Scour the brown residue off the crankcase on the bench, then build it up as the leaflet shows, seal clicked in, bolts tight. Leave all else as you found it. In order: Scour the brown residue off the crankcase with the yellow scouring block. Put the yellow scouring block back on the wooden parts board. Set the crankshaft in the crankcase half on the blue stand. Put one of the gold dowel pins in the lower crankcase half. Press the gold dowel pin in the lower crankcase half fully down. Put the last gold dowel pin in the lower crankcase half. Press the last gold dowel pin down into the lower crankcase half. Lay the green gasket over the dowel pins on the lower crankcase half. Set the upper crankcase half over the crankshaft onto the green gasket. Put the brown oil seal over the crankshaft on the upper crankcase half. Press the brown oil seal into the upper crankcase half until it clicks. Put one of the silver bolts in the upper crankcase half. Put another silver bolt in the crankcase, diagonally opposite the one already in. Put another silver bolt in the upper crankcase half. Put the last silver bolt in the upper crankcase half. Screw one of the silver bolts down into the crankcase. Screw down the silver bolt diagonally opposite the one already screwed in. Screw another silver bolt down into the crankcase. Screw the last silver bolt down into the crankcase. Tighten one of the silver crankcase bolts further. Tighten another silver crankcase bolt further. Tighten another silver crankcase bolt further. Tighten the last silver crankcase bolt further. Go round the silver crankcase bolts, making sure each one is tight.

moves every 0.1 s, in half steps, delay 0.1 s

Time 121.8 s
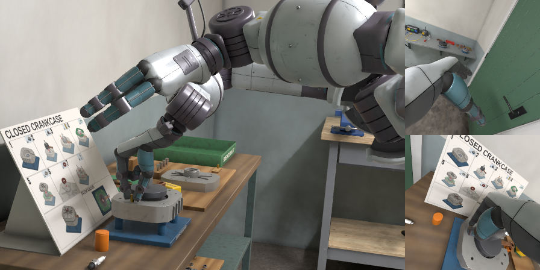C510 R462602625496600502410495543000t521544653i525567655m509555590e508533725 L463535510422561513514497599119t521514652i530370654m506370654e599505461

Rt502516495i503485494m500500496
Rm500500496
Ri502484494m500500496
hold
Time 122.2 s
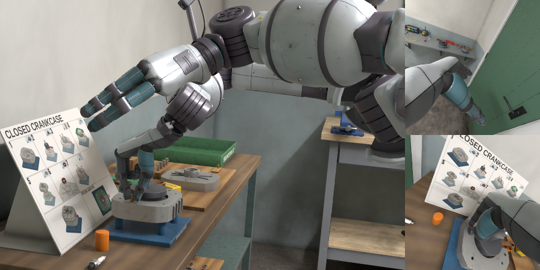C510 R462602625496600502410495543000t521545652i526567655m509555585e508533725 L463535510422561513514497599119t521514652i530370654m506370654e599505461

Rm500500496
hold
hold
Rm500501498
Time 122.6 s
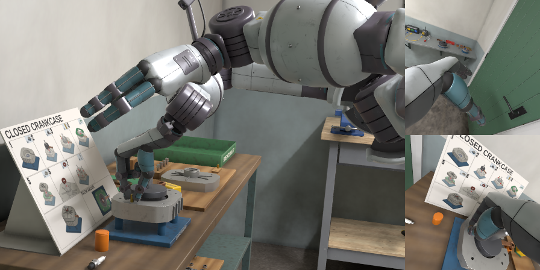C510 R462602625496600502410495543000t521545652i525567655m509555581e508533725 L463535510422561513514497599119t521514652i530370654m506370654e599505461

R502498499
R503498498
R503498498
hold
hold
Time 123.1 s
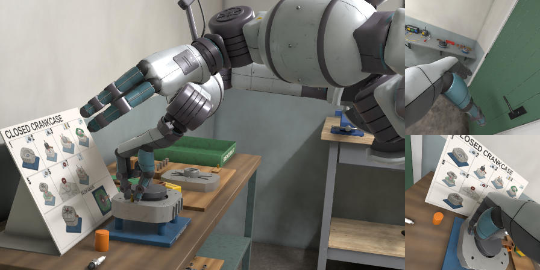C510 R462602625496600502410495543000t521545652i525568655m509556579e508533725 L463535510422561513514497599119t521514652i530370654m506370654e599505461

hold
Rt504518494i504481493
R500502500t505525491i505475489
R500504500t505526490i505474488
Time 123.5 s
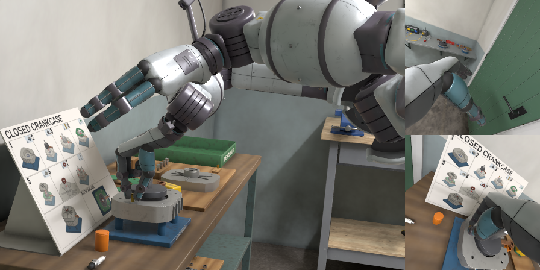C510 R463602625496600502410495543000t521545652i525567655m509556579e508533725 L463535510422561513514497599119t521514652i530370654m506370654e599505461

R500508500i504473488
R500508500t505526490i505473488
R500510500
R500512500
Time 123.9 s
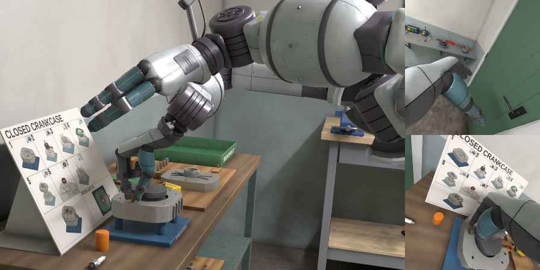C510 R463602625495600502410495543000t520546652i525567655m509556579e508533725 L463535510422561513514497599119t521514652i530370654m506370654e599505461

R501514502
R500500500
hold
hold
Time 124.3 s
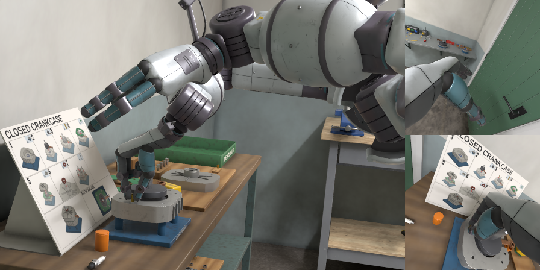C510 R463602625496600502410495543000t520546652i525567655m509556579e508533725 L463535510422561513514497599119t521514652i530370654m506370654e599505461

hold
Rt507526490m500500499
hold
Rt504515495i502485494
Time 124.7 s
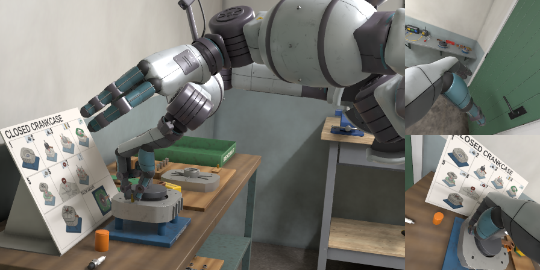C510 R463602625496600502410495543000t520546652i525567655m509556579e508533725 L463535510422561513514497599119t521514652i530370654m506370654e599505461

Rt500501500i500498500m500500501
Rt500499500i500501500m500500501
Rt500499500
Ri500500499
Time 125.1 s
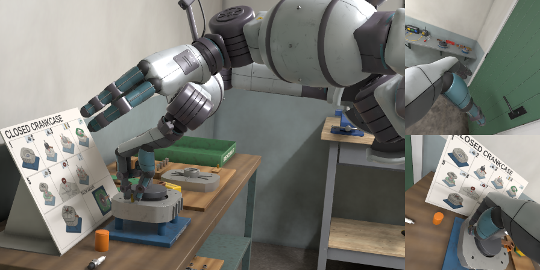C510 R463602625496600502410495543000t520545653i525569656m509556579e508533725 L463535510422561513514497599119t521514652i530370654m506370654e599505461

Rt500499500
Rt500496500i500504500
Rt501494500i499508499m500499506
Rm500498509
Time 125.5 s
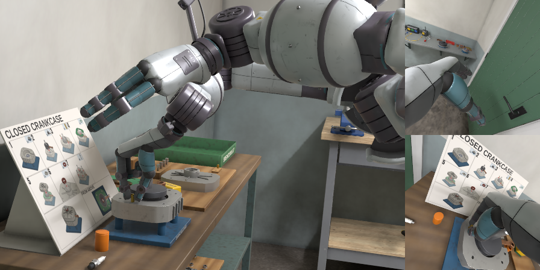C510 R463602625496600502410495543000t520543653i525570655m509556579e508533725 L463535510422561513514497599119t521514652i530370654m506370654e599505461

Rt501498500i499504500m500498509
Rt501501500m500500503
Ri500499500m500500503
Rm500500503
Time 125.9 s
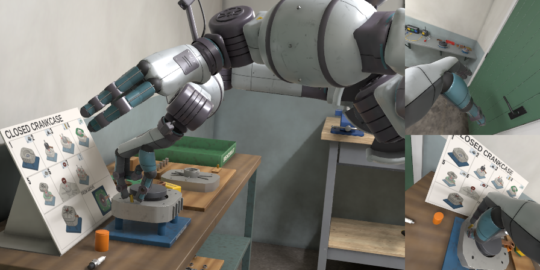C510 R463602625496600502410495543006t521539653i524577655m509554588e508533725 L463535510422561513514497599119t521514652i530370654m506370654e599505461

hold
Rm499501503
hold
R501494502
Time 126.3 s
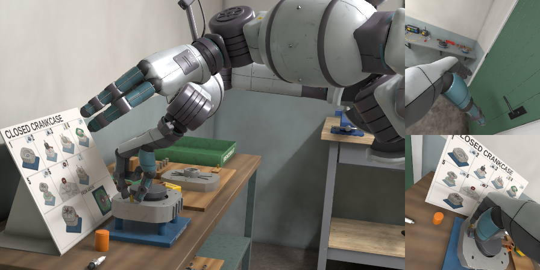C510 R463602625496600502410495543005t521540653i524576654m509554592e508533725 L463535510422561513514497599119t521514652i530370654m506370654e599505461

R501488502
R500484500
R500482500
R502478503
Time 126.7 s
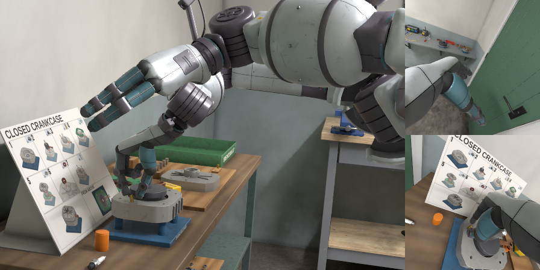C510 R463600625496600502410495543005t521540653i524576654m508555593e508533725 L463535510422561513514497599119t521514652i530370654m506370654e599505461

R504474507
R505472509
R505472509e505480509
R504482507e504484507
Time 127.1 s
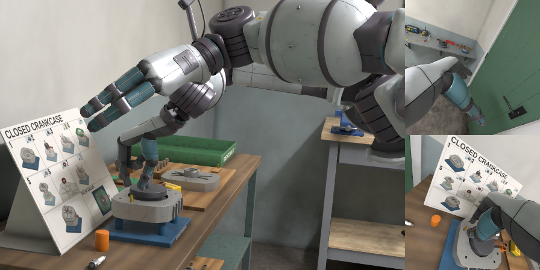C510 R464594626496600502410495543005t521540653i524576654m508555593e509530726 L463535510422561513514497599119t521514652i530370654m506370654e599505461

hold
R500500500
hold
hold
R493516495
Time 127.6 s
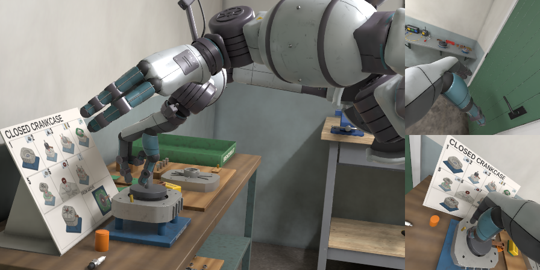C510 R464593627496600502410495543005t521540653i524576654m508555593e510528727 L463535510422561513514497599119t521514652i530370654m506370654e599505461

R488530491
R488534491
R493524495
R497518499
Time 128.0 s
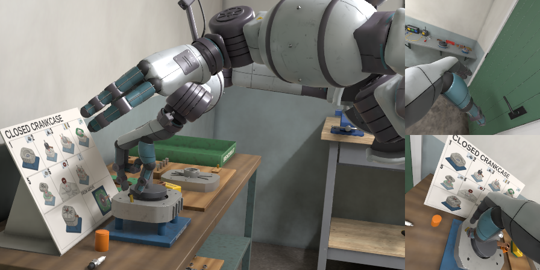C510 R462598626496600502410496543005t521540653i524576654m508555593e509531726 L463535510422561513514497599119t521514652i530370654m506370654e599505461

R500518500
R501518502e500504500
R500518500
R500510500
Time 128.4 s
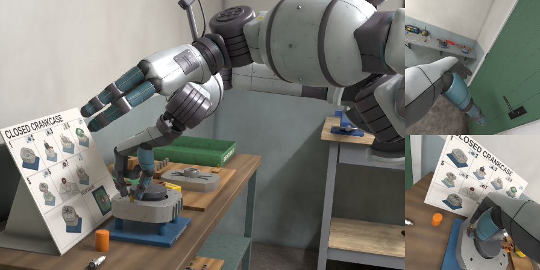C510 R462601626496600502410495543005t521540653i524576654m508555593e508533725 L463535510422561513514497599119t521514652i530370654m506370654e599505461

hold
hold
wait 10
Rt500502501i500499501
Rt500503501i500497501
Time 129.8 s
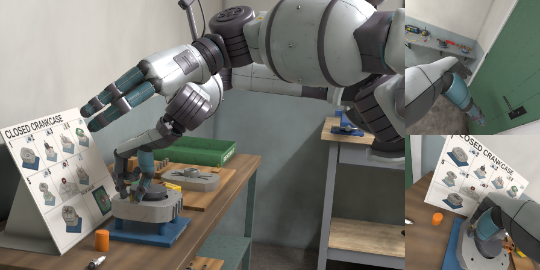C510 R462602626496600502410495543005t521540653i524576654m508555593e508534725 L463535510422561513514497599119t521514652i530370654m506370654e599505461

Rt500504500i500496500
Rt500506500i500494500
Rt500506500i500494500
Rt500500499i501494500
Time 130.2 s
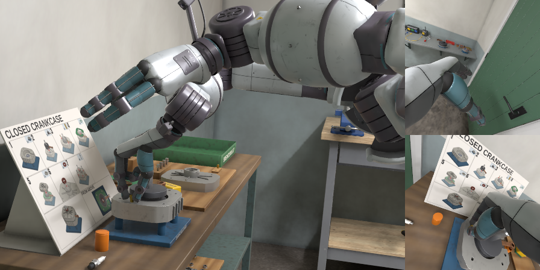C510 R462602626496600502410495543000t521544654i524572655m508555593e508534725 L463535510422561513514497599119t521514652i530370654m506370654e599505461

Rt500503499i501496499
Rt501510497i502490496m500500498
Rt501517495i502486494m501499496
Rt502518494i502484494
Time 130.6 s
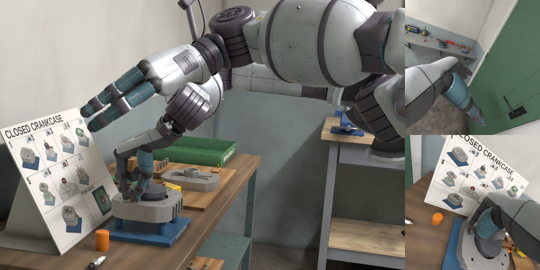C510 R462602626496600502410495543000t521545653i525568655m508555592e508534725 L463535510422561513514497599119t521514652i530370654m506370654e599505461

Rt502518494m500500496
Rt503518494m500500496
Rm500500496
Rm500500496
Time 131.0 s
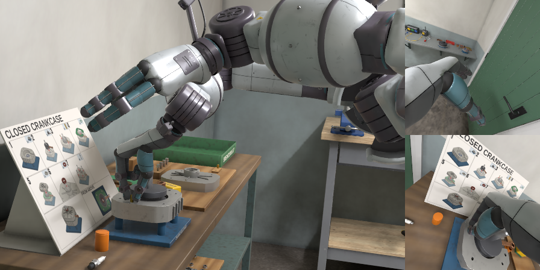C510 R462602625496600502410495543000t521545653i525568655m509554587e508534725 L463535510422561513514497599119t521514652i530370654m506370654e599505461

hold
Rm500500496
hold
Rm500500497
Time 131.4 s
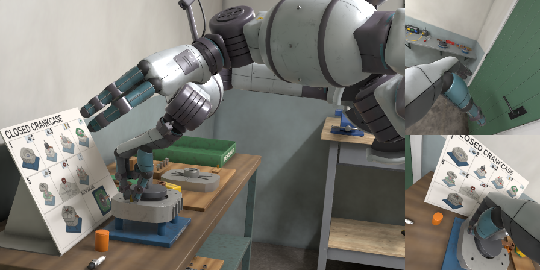C510 R462602625496600502410495543000t521545653i525568655m509554582e508534725 L463535510422561513514497599119t521514652i530370654m506370654e599505461

R500500500m500501498
R502500499
R501500497
R503500496
R503498496
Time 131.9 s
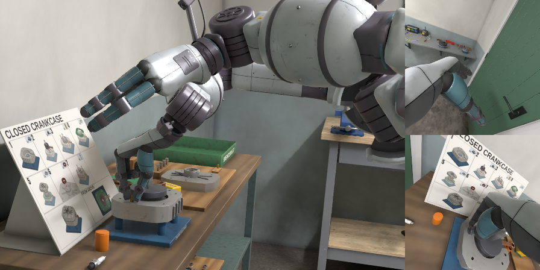C510 R462602625496600502410495543000t521546653i525568655m509555580e508534725 L463535510422561513514497599119t521514652i530370654m506370654e599505461

R503498496
R503500498
hold
hold
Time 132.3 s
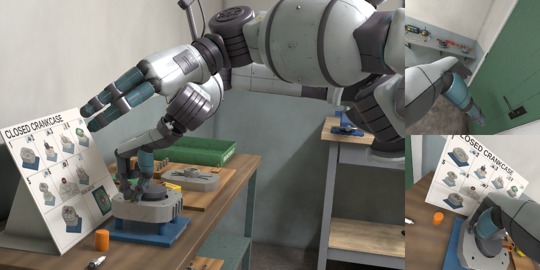C510 R462602625496600502410495543000t521546653i525568655m509555580e508534725 L463535510422561513514497599119t521514652i530370654m506370654e599505461

hold
Rt505524491i504478491m500501499
R502502499t505527489i505475489
R502504499t505528488i505474488
R502506499
R502508499i505473488
R502510499
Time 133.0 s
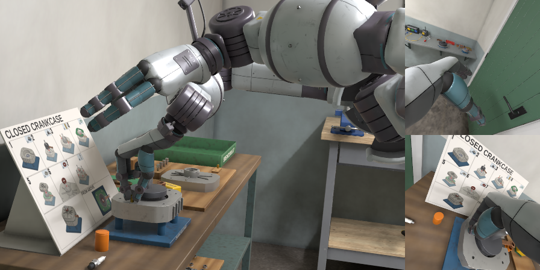C510 R463602625495600502410495543000t521547653i525568655m509556579e508534724 L463535510422561513514497599119t521514652i530370654m506370654e599505461

R500512500
R500514500
R500500500
Rt506526490
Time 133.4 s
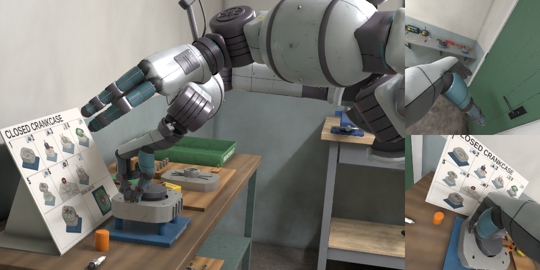C510 R463603625495600502410495543000t520548652i525569655m509556579e508534724 L463535510422561513514497599119t521514652i530370654m506370654e599505461

hold
hold
hold
R500502500
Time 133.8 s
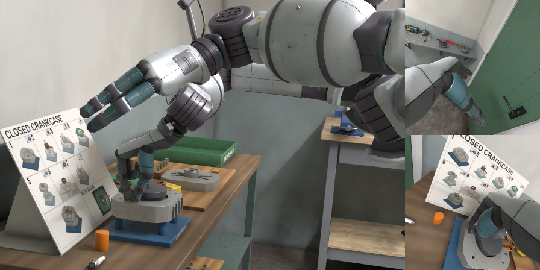C510 R463602625496600502410495543000t520548653i525569655m509556579e508534725 L463535510422561513514497599119t521514652i530370654m506370654e599505461

Rt505518494i503481493
Rt501504499i500496499
Rt500499500i499500500
Ri499501500
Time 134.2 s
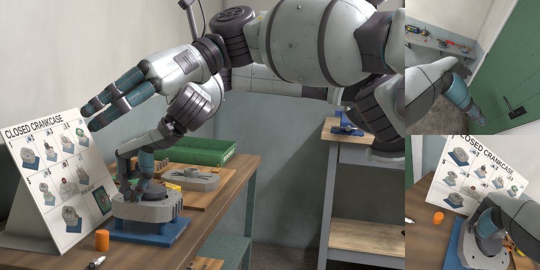C510 R463602625496600502410495543000t521547653i526569656m509556579e508534725 L463535510422561513514497599119t521514652i530370654m506370654e599505461

Rt500499500
Ri500500499
Rt501496500i500503499
Rt501493500i499506499m500499505
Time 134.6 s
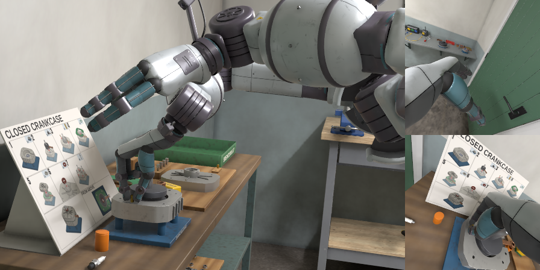C510 R463602625496600502410495543000t520546653i525571655m509556579e508534724 L463535510422561513514497599119t521514652i530370654m506370654e599505461

Rt502492500i499506499m500497506
Rt502492501i499503500m500499509
Rt501493501
Rt501495501m500501505
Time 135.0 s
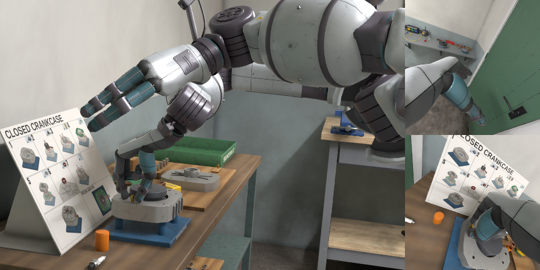C510 R463602625496600502410495543005t522540653i524577655m509554586e508534725 L463535510422561513514497599119t521514652i530370654m506370654e599505461

Ri500499500
Rm500500503
Rm500500503
Rt500498501
R500498500m500500502
R500490500t500499501
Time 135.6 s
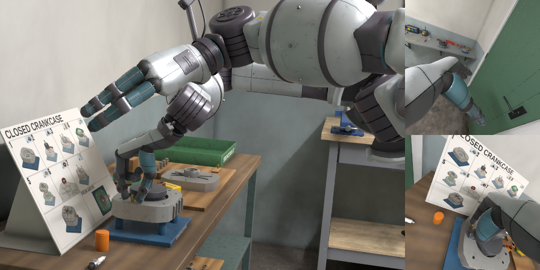C510 R463602625496600502410495543007t522538653i524576655m509555592e508534725 L463535510422561513514497599119t521514652i530370654m506370654e599505461

R500484500
R500480500t500503500
R502478503
R504472507t500503499
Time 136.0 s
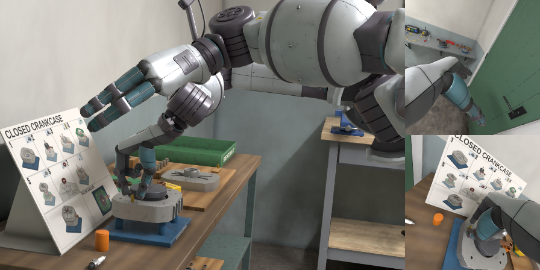C510 R463599625496600502410495543007t522538654i524576655m509555593e508533725 L463535510422561513514497599119t521514652i530370654m506370654e599505461

R505468509
R505468509e505478509
R503478505e504480507
hold
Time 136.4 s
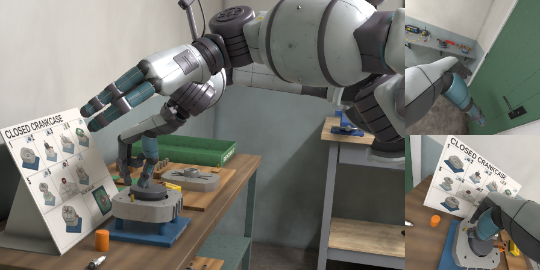C510 R464593627496600502410495543005t522540653i524576655m509555593e509530727 L463535510422561513514497599119t521514652i530370654m506370654e599505461

R500500500
hold
hold
R495514496
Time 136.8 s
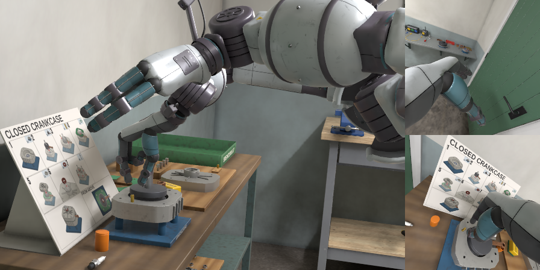C510 R464593627496600502410495543005t522540653i524576655m509555593e509529727 L463535510422561513514497599119t521514652i530370654m506370654e599504461

R492530493
R493534492
R495526496
R499518498
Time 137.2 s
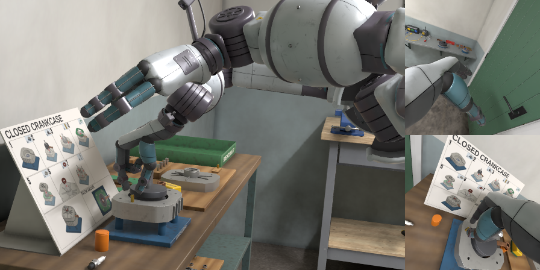C510 R462598625496600502410495543005t522540653i524576655m509555593e509532726 L463535510422561513514497599119t521514652i530370654m506370654e599504461

R500518500
R500518500
R500518500e499504498
hold
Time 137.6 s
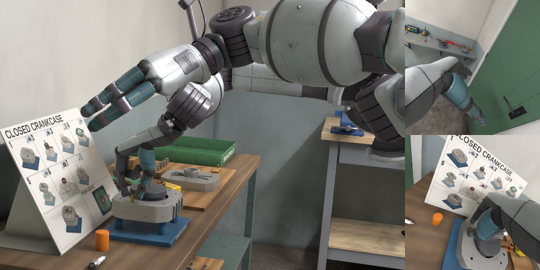C510 R462601625496600502410495543005t522540653i524576655m509555593e509534725 L463535510422561513514497599119t521514652i530370654m506370654e599504461

hold
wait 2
Ri500499500
Rt499503500i500496500
hold
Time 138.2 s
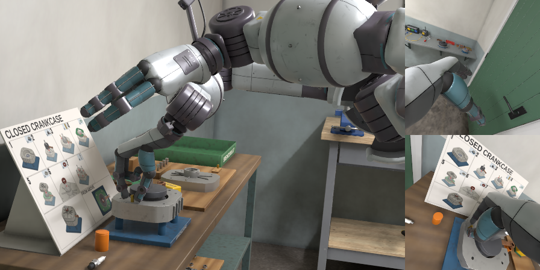C510 R462602625496600502410495543005t522540653i524576655m509555593e508534725 L463535510422561513514497599119t521514652i530370654m506370654e599505461

Rt499503500i500496500
Rt500503500i500496500
Rt500504500i500496500
Rt500499500i500495500
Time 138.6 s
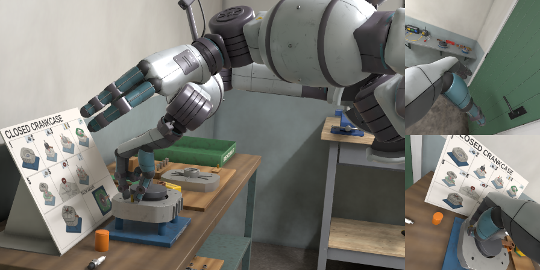C510 R462602625496600502410495543000t521543653i524571655m509555593e508534725 L463535510422561513514497599119t521514652i530370654m506370654e599505461

hold
Rt501506498i501495498m500500499
Rt502513496i502489495m500499496
Ri502490496
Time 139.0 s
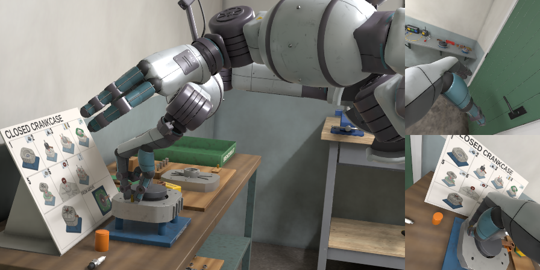C510 R462602625496600502410495543000t521543653i525568655m509555593e508534725 L463535510422561513514497599119t521514652i530370654m506370654e599505461

R500500500t501511497m500500496
Rm500500496
Rm500500496
Rm500500496
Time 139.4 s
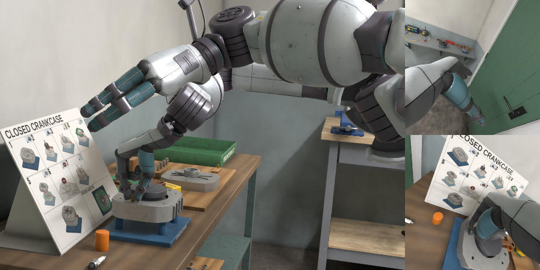C510 R462602625496600502410495543000t521545653i525568655m509554588e508534725 L463535510422561513514497599119t521514652i530370654m506370654e599505461

hold
Rm500500496
hold
Rm500500496
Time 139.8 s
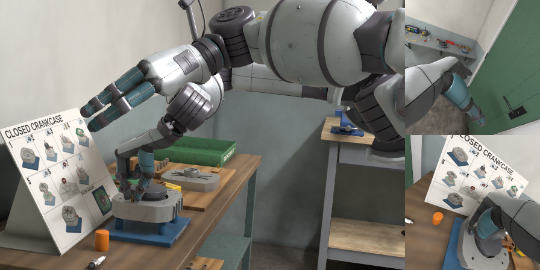C510 R462602625496600502410495543000t521545653i525568655m509554583e508534725 L463535510422561513514497599119t521514652i530370654m506370654e599505461

hold
hold
Rm500502498
hold
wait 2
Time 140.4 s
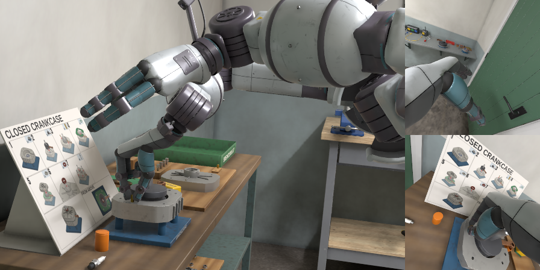C510 R462602625496600502410495543000t521545653i525568655m509556578e508534725 L463535510422561513514497599119t521514652i530370654m506370654e599505461

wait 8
R500500500
R502500499
R503498498
R503498496
hold
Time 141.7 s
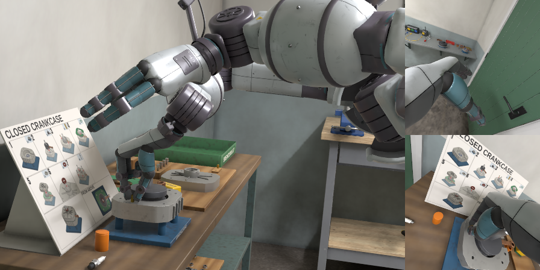C510 R463602625496600502410495543000t521545653i525568655m509556578e508534725 L463535510422561513514497599119t521514652i530370654m506370654e599505461

Rt502506499i501494498
hold
hold
Rt502510497i501491497m500500501
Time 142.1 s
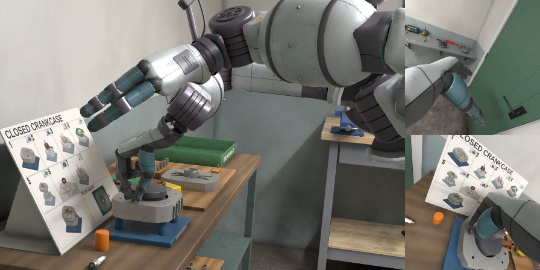C510 R463602625496600502410495543000t521545653i525568655m509556578e508534725 L463535510422561513514497599119t521514652i530370654m506370654e599505461

R500504500t502511496i501489496
R500506500t502512496i501488496
R500506500i502488496
R500508500t503514496i503485495
